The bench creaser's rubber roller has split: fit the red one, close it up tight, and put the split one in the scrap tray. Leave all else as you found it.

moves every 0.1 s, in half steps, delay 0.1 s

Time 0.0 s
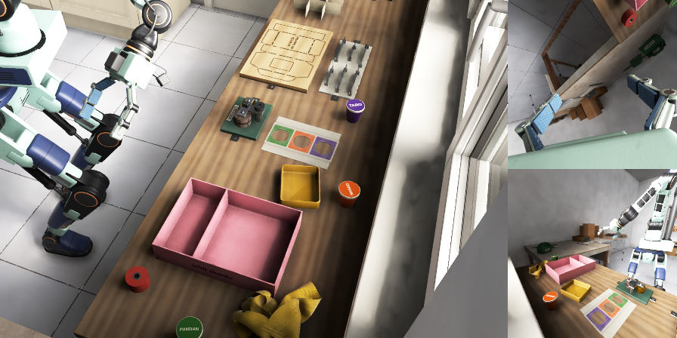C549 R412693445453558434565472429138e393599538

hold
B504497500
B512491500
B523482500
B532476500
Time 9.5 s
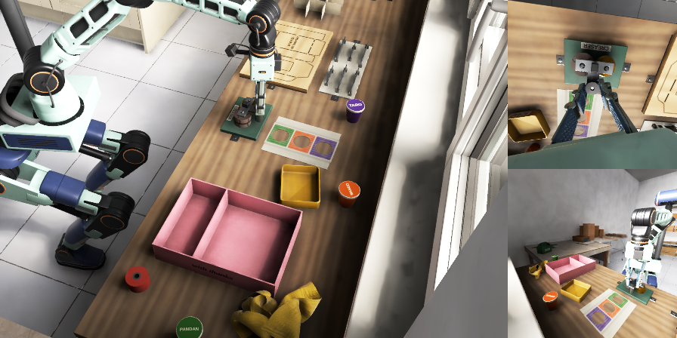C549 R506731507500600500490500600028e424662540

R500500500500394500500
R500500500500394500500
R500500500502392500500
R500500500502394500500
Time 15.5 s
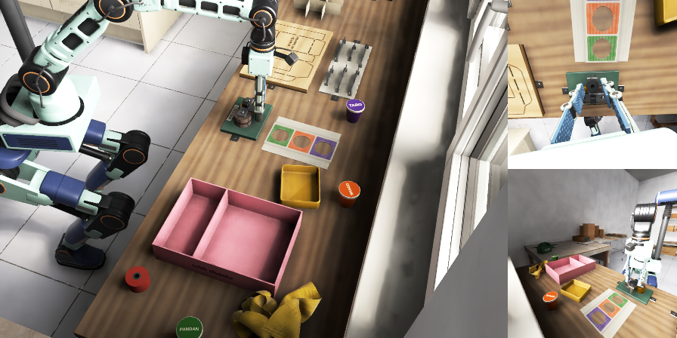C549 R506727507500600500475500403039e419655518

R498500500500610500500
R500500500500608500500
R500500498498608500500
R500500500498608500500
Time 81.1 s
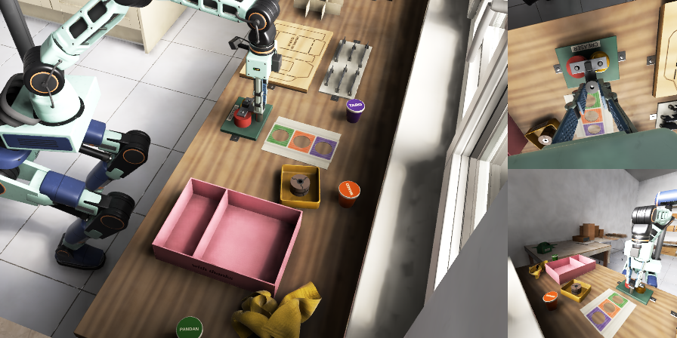C549 R506729507501600500529500596027e423661540

hold
hold
R500500500
hold
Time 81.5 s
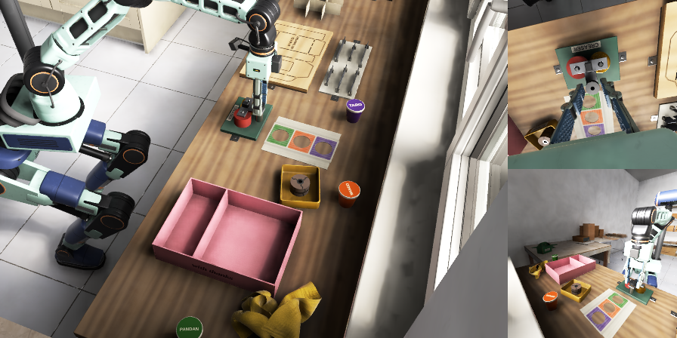C549 R506730507500600500529500596039e424661540

hold
R500496500500492500500
R500484500500478500500
R500480500500452500500
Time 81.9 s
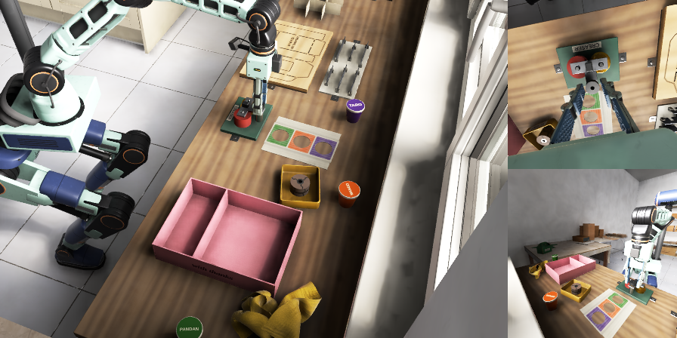C549 R506729507500600500525500597039e424661539

R500488500500420500500
R500498500500400500500
R500500500502392500500
R500500500502392500500
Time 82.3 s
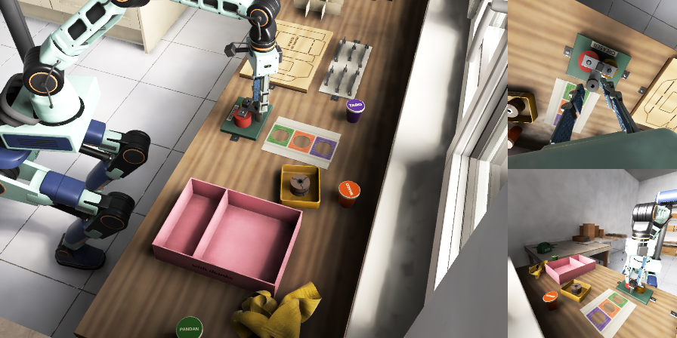C549 R506727507500600500463500593039e423660536

R502498500500392498500
R500498500500390498500
R500500500500390500500e497494490
R500502500500392500500
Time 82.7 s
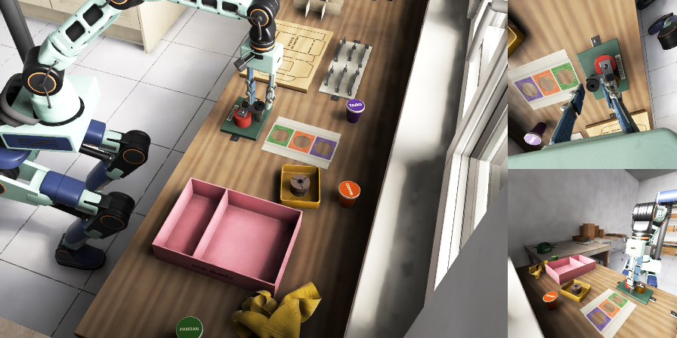C549 R506727507500600500407500536039e421658533

R500500502500392500500
R500498498500390500500
R500500498500392500500
R500500500500392500500
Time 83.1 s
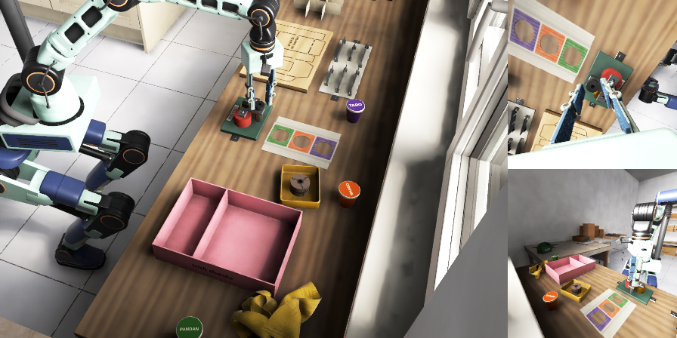C549 R506727507500600499410500456039e421656530

R500500502500392500500
R500500500502392500500
R500500500502392500500
R500500500500392500500
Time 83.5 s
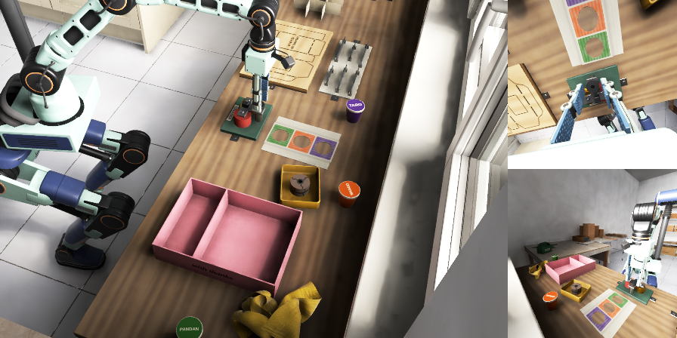C549 R506727507500600500471500404039e420655526

R500500500500392500500
R500500500500392500500
R500500498500392500500
R500498500500392500500
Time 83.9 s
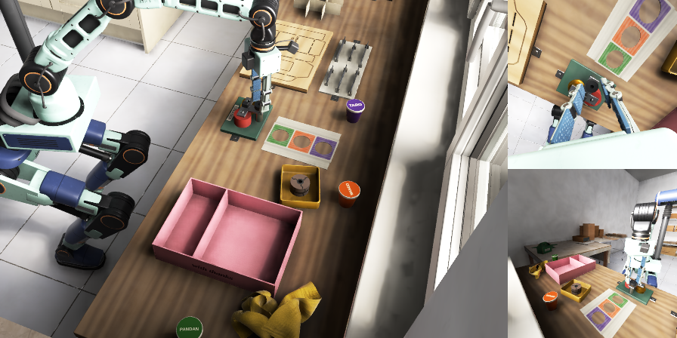C549 R506727507500600500551500414039e419655522

R500500500500390500500
R500500500500392500500
R500500500502394500500
R500500502502392500500
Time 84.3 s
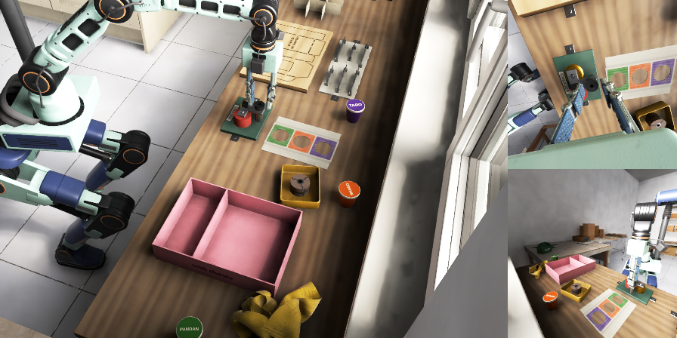C549 R506726507500600500598500478039e419655518

R500500500500390498500e497498490
R500500500500390498500
R500500500500392500500
R500500500500392500500
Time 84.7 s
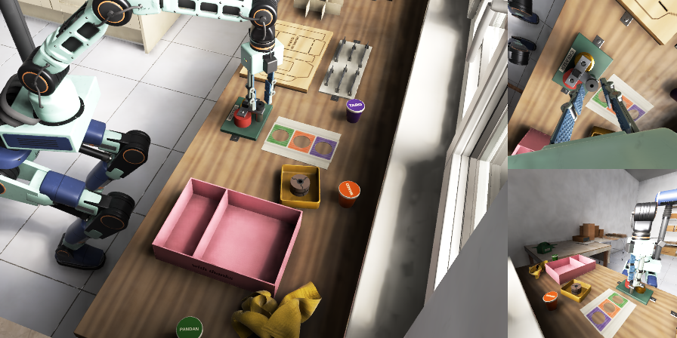C549 R506726507500600500582500557039e418655515

R500500500500390500500
R500504500500406500500
R500514500500436500500
R500518500500462500500e500508472
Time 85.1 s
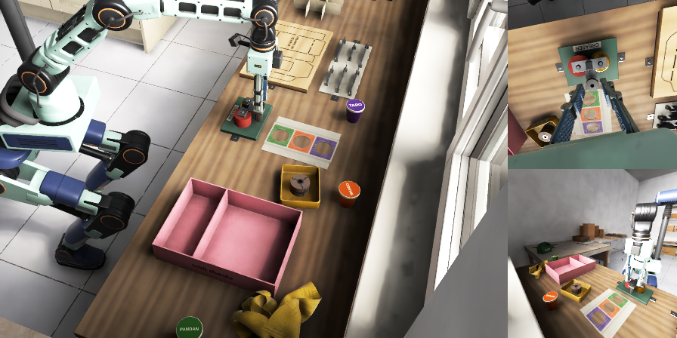C549 R506727507500600499521500598039e418656511

R500512500500482500500e500510472
Re501504488
hold
R500500500500502500479
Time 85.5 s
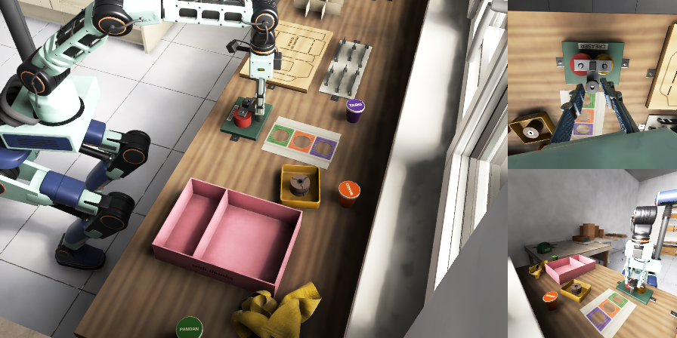C549 R506729507500600499509501600039e418657507

hold
hold
hold
hold
hold
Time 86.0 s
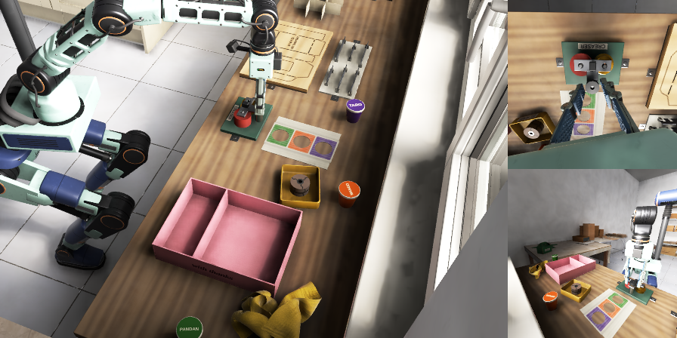C549 R506729507500600499510501600039e418657507

hold
hold
hold
hold
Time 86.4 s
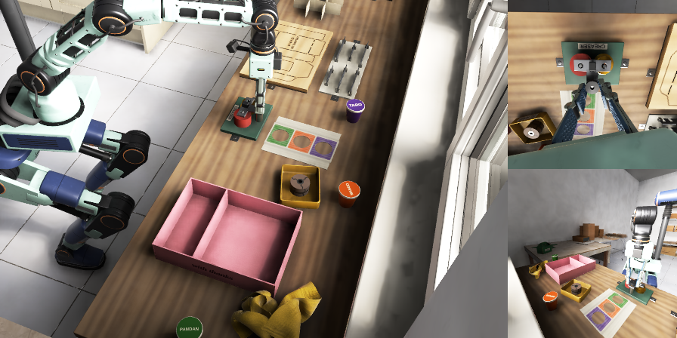C549 R506729507500600499510501600028e418657507

R500500500500510500500
R500500500500548500500
R500500500500588500500
R500500500500604500500
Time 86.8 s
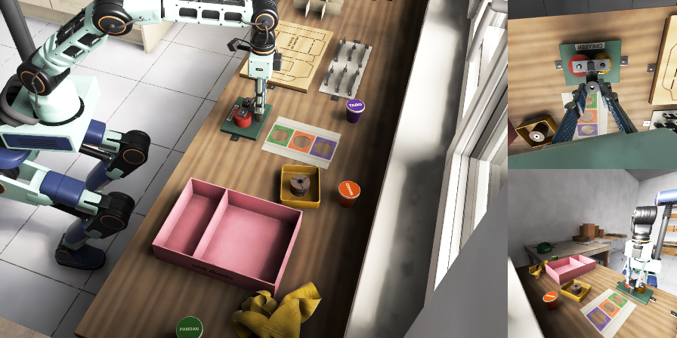C549 R506729507500600500525500597028e418657508

R500500500500608500500
R502500500500608500500
R502500500500608500500
R502500500500606500500
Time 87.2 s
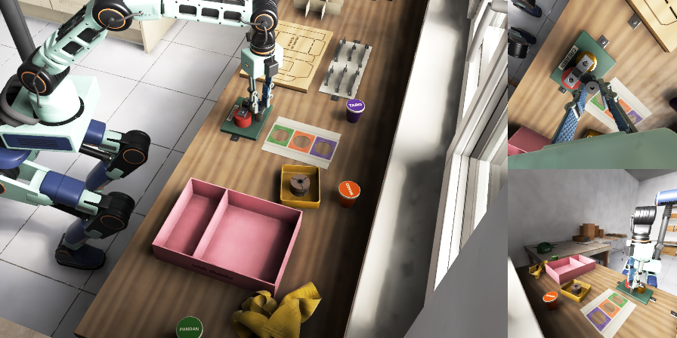C549 R506729507500600500587500549028e418656512

R502500500500608500500
R502500502500608500500
R502500502498608500500
R502500502498606500500
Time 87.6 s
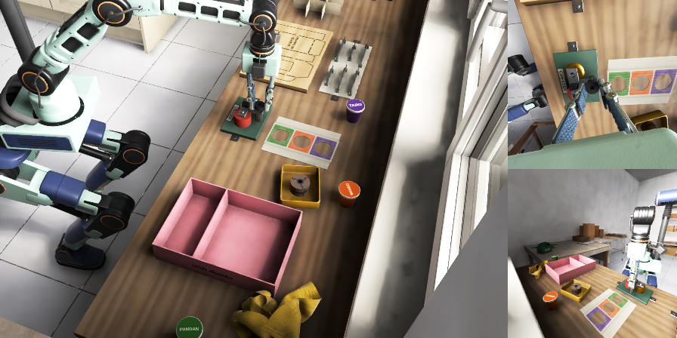C549 R506729507500600500595500470028e418655515

R504500500500608500500
R504500500500608500500
R504500500500608500500
R504502500500608500500
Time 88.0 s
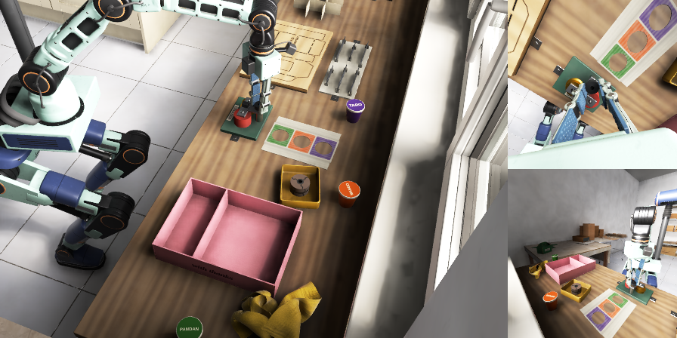C549 R505729507500600500545500410028e419655519

R504502500500606500500
R504502500500608500500
R504502498500608500500
R504502498498608498500
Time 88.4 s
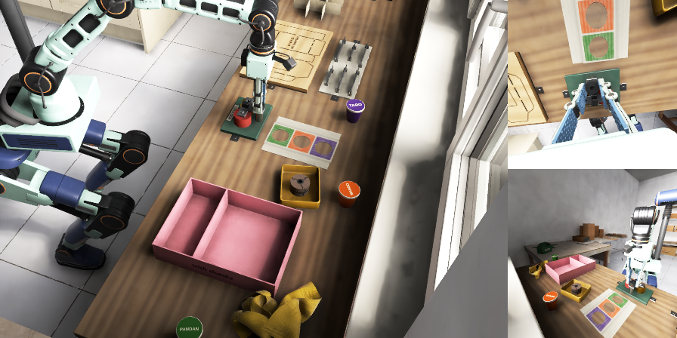C549 R505730507500600500465500406028e419655523

R504502498498608498500
R504502498498608500500
R504502498498606500500
R502502498498606500500
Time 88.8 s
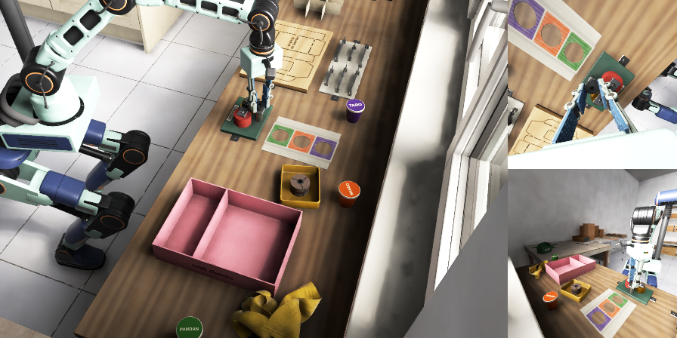C549 R506730507500600500408500461028e420656526

R502502498498606500500
R502502496498610500500
R502502496498608500500
R502502496498608500500
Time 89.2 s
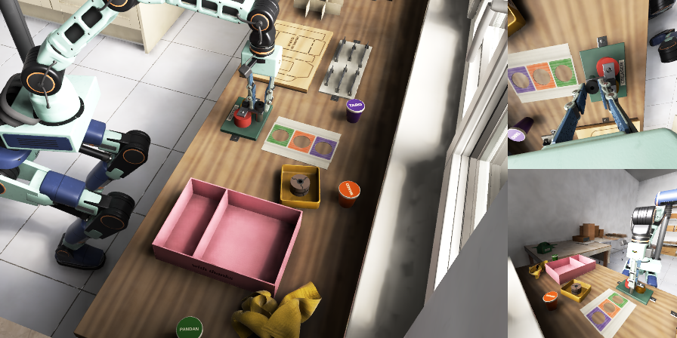C549 R506730507500600500408500539028e421657530

R500502498500606502500
R500502498500606502500
R500502498500602502500
R500502498498576502500
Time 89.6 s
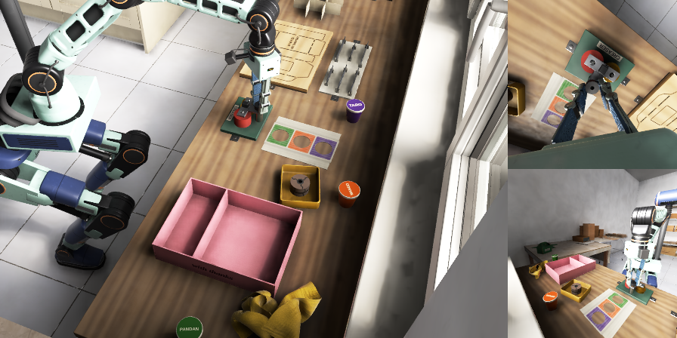C549 R506730507500600500466500594028e422658534

R500502498498550500500
R500502498500540500500
R500502498500538500500
R500504498500538502500e510518525
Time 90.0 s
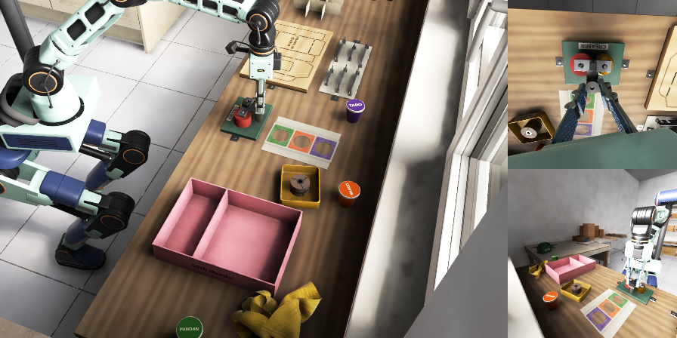C549 R506730507500600500511500599028e422659536

R500504498500530500500e514524537
hold
hold
hold
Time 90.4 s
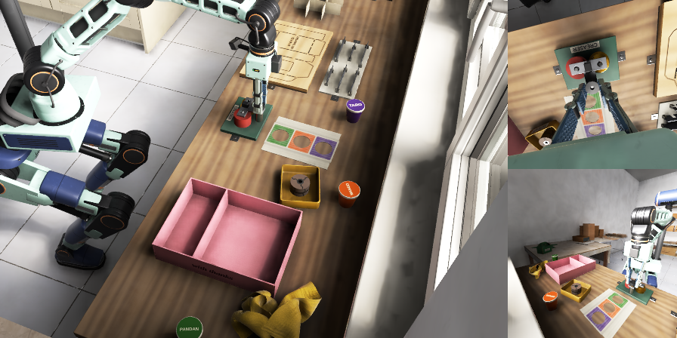C549 R506730507501600500531500595028e424662541

R500502498498500500511
hold
R500502500
hold
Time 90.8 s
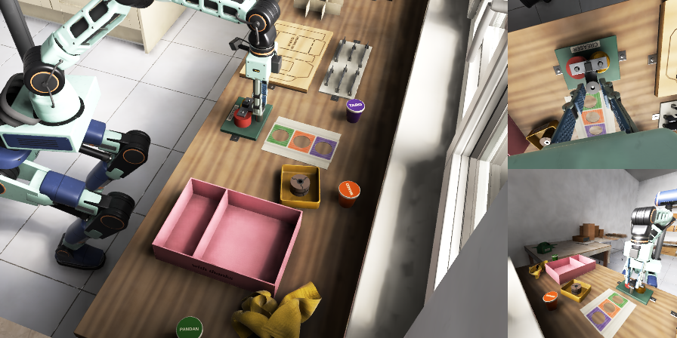C549 R506730507500600500532500595039e424662541

R500494500500490500500
R500482500500474500500
R500480500500448500500
R500490500500418500500
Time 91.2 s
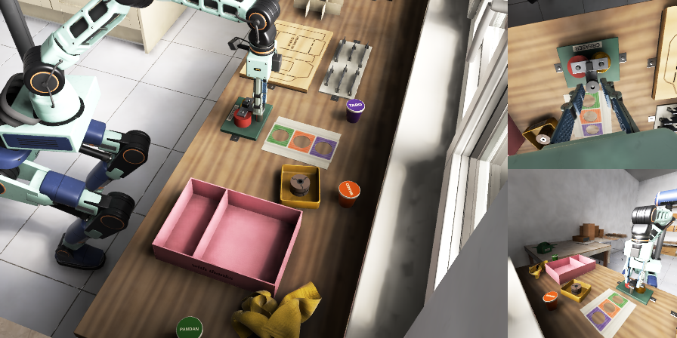C549 R506728507500600499523500597039e424661540

R500498500500400500500
R500500500500392500500
R500500500500390500500
R500500502500392500500
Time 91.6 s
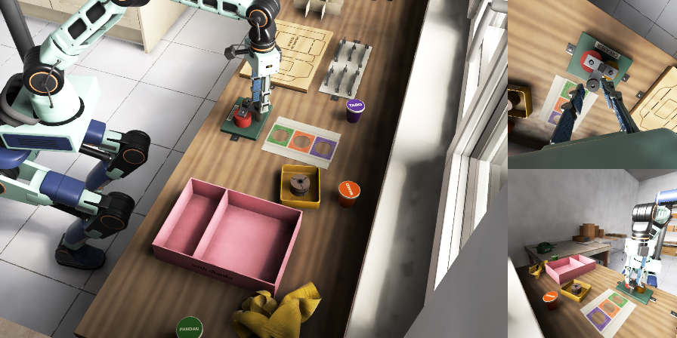C549 R506727507500600499454501589039e422659537

R500498502502392500500
R500500500502392500500e499496488
R500500498500390500500
R500502500500390500500
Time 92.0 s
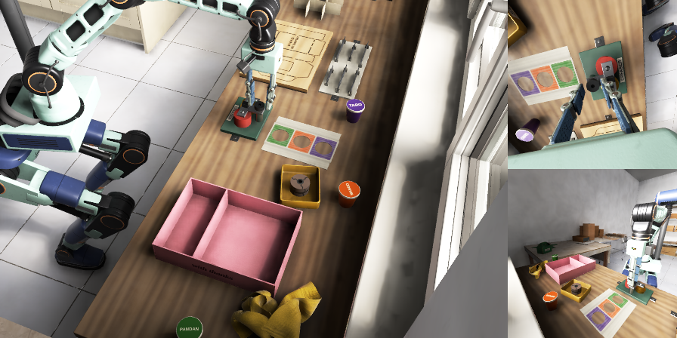C549 R506727507500600500404500527039e422658533

R500500500500394500500
R502500500500390500500
R500498500500392498500
R500500500502392500500
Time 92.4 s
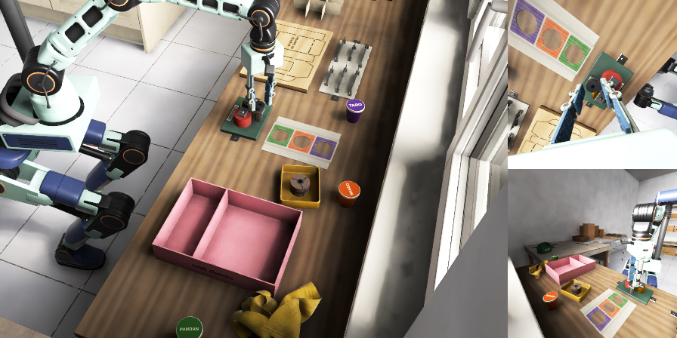C549 R506727507500600499415500447039e421657530

R500500500500392500500
R500502500500390500500
R498498502500392500500
R500498500500394500500
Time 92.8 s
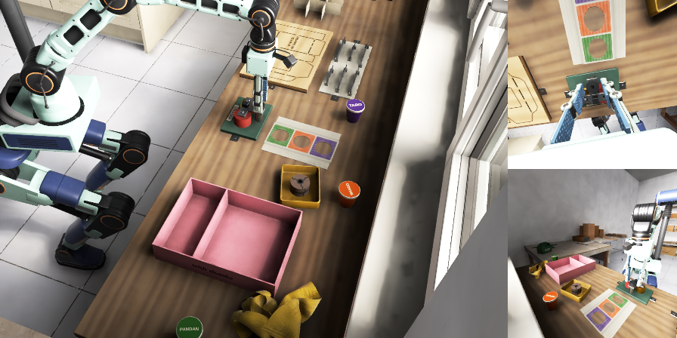C549 R506727507500600500482500402039e420655526

R502498500500390500500
R500500500500390500500
R500502500500392500500
R500500500502392500500
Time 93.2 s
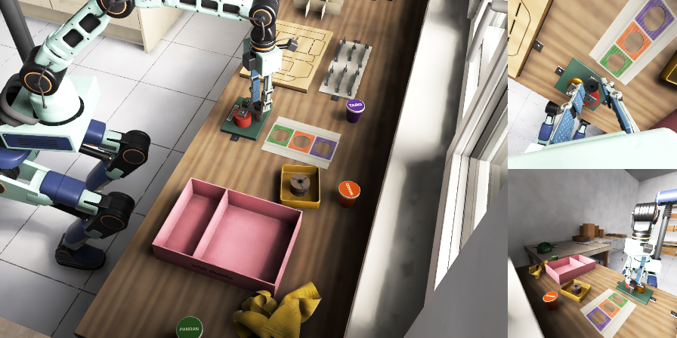C549 R506727507500600499560500420039e419655522

R500500500502392500500
R500500498500392500500
R500500500500392500500
R500500500500392500500e497500492
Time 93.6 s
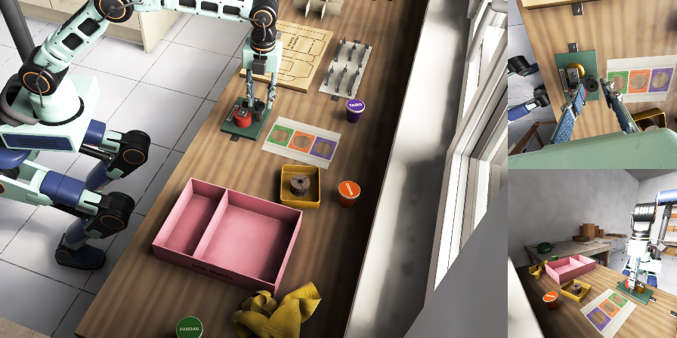C549 R506727507500600500599500489039e419655518

R500500500500392498500
R500498502500392500500
R500500500500392500500
R502502500502392500500
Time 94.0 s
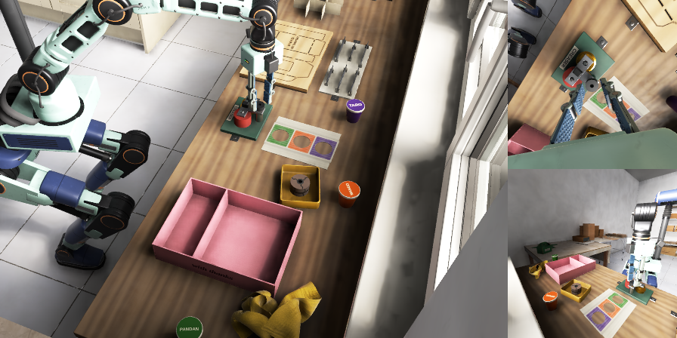C549 R506727507500600499575500566039e418655515

R500504500502408500500
R500516500500438500500
R500518500500464500500e498506476
R500510500500484500500e498506476
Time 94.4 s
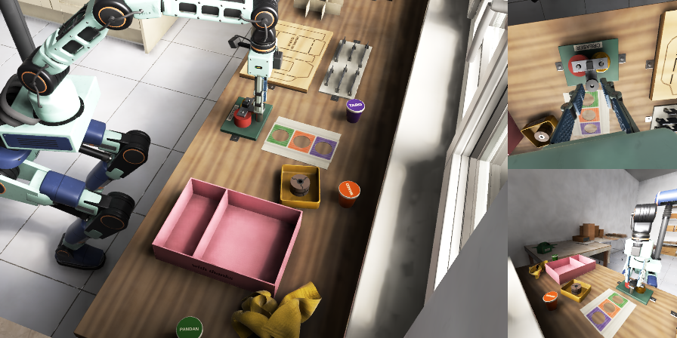C549 R506728507500600500519500598039e418656512

hold
hold
R500500502500500500479
hold
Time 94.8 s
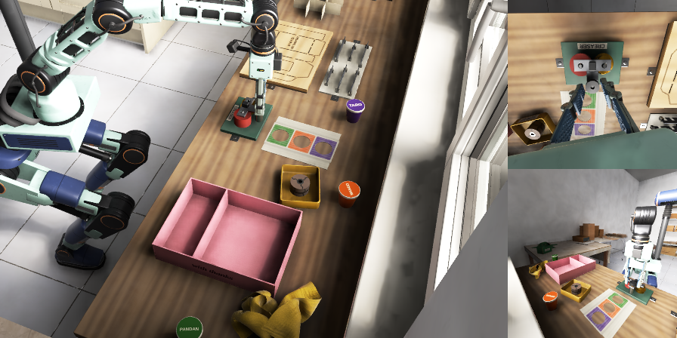C549 R506730507500600500512500599039e418657509

hold
hold
hold
hold
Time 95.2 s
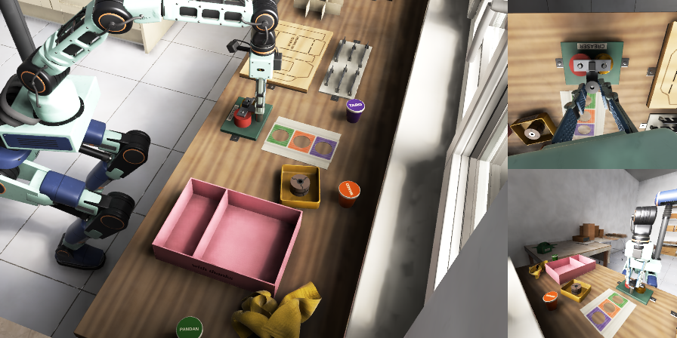C549 R506730507500600500511500599029e418657509

R500500500500522500500
R500500500500564500500
R500500500500594500500
R500502500500606500500
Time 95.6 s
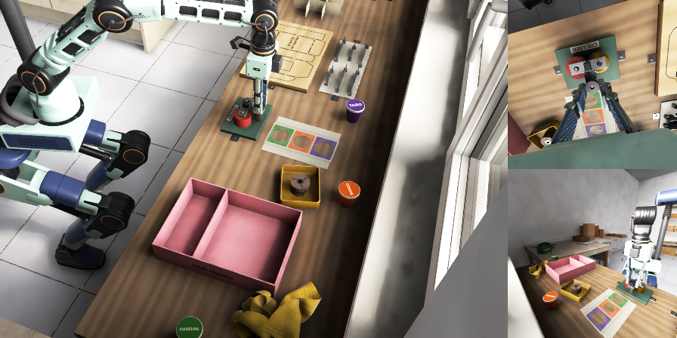C549 R506730507500600500542500591029e418656510

R500502500500608500500
R500502500500606500500
R502502502500606500500
R502502502500606500500
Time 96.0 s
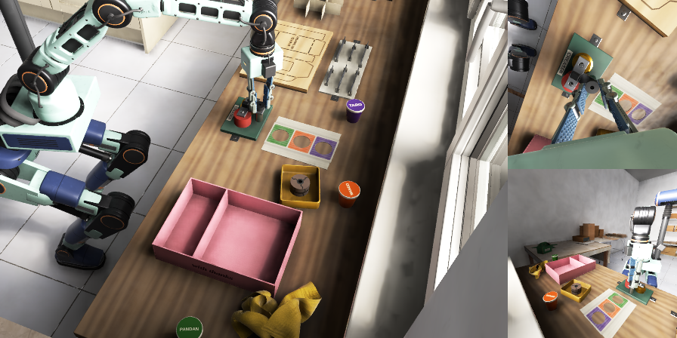C549 R506730507500600500595500532029e418655514

R502502502500606500500
R502502502500608500500
R502502502500606500500
R504502502500606502500
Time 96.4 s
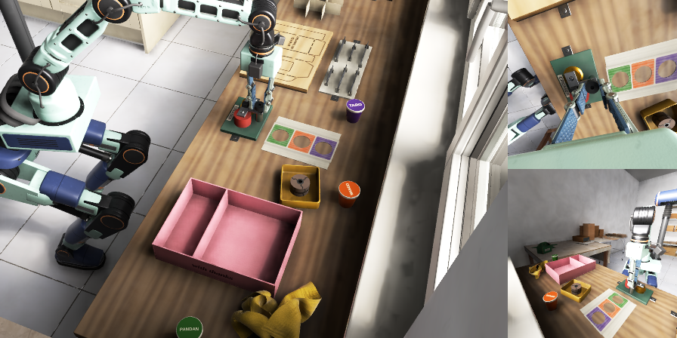C549 R506730507500600500589500454029e418655517

R504502502500606502500
R504502502500606500500
R504502500500608500500
R504502500500606500500
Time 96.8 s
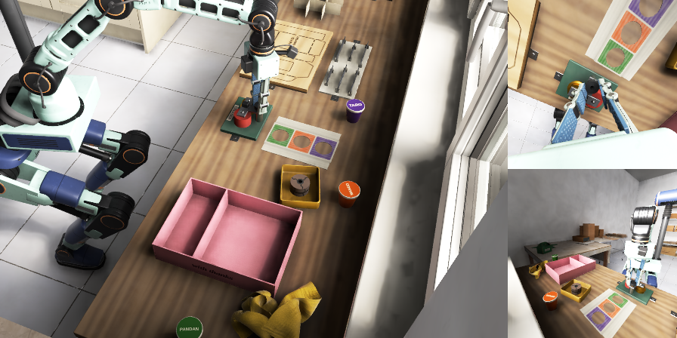C549 R505730507500600500527500404029e419655521

R504502500500606500500
R504502500500608500500
R504502498498606500500
R504504498498608500500
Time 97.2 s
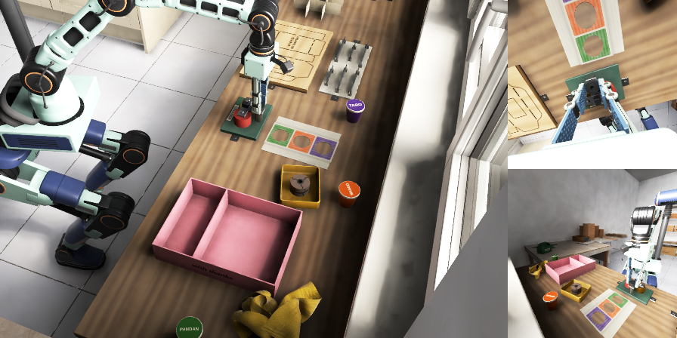C549 R505730507500600500450500413029e420655524

R504504498498608500500
R504504498498606500500
R504504498498608500500
R504504496498608500500
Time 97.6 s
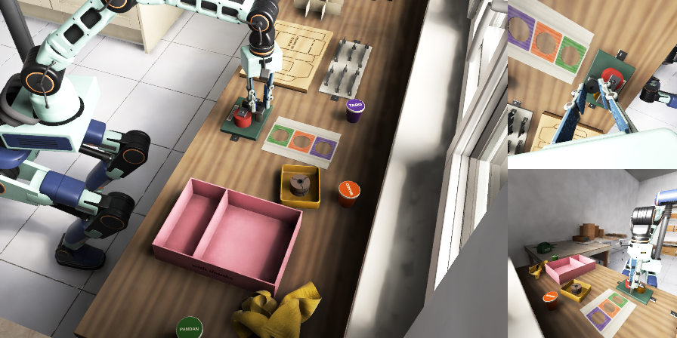C549 R506730507500600501403501476029e420656528

R502504496498608502500
R502504496498608502500e510512523
R502504496498608502500
R502504496498606502500
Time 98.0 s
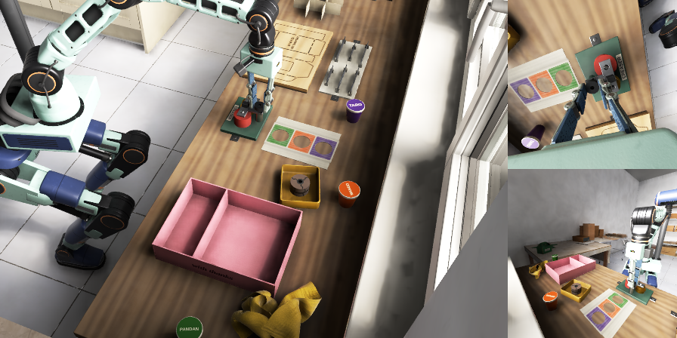C549 R506730507501600500416501555029e421657532

R500504496500606502500
R500504496500608502500
R500504498500598502500
R500504498500584502500
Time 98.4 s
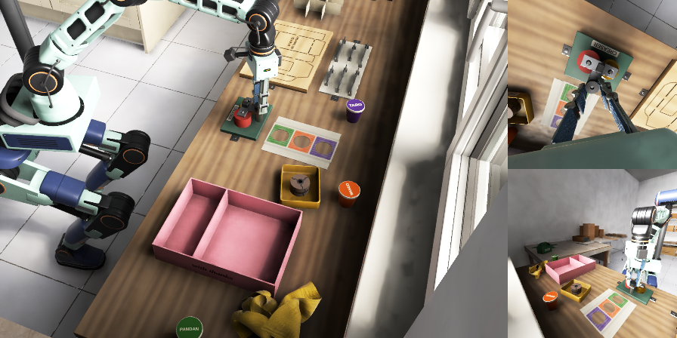C549 R506730507501600500481500598029e422659536

R500504498500570502500
R500504498500558502500e512520523
R500504498500534502500
hold
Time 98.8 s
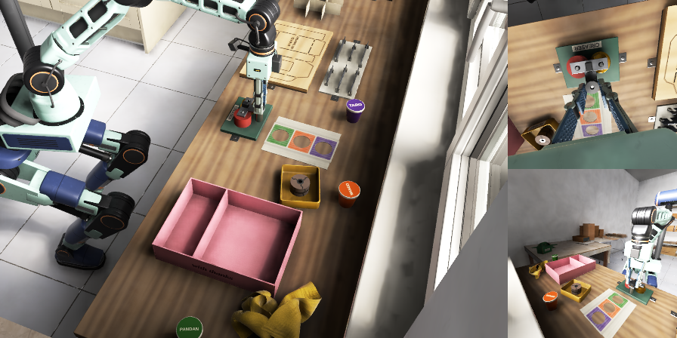C549 R506730507501600500529500596029e424661540

R500504498500502500500
hold
hold
R500504500500498500510
